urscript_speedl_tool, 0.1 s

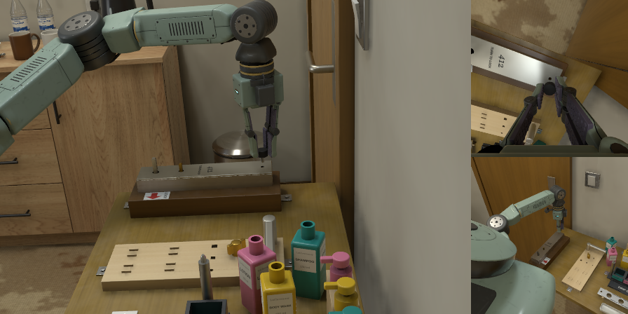R 15 492 1129, 0 100 0, 95 0 31, 20. Base. Camera 610, -3 41 91, 100 8 0

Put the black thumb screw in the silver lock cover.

speedl(in_tool([0.016, 0.000, 0.018, 0.00, 0.00, 0.00]), a=5)
rq_move(233)
set_base([0.000, 0.000, 0.00])
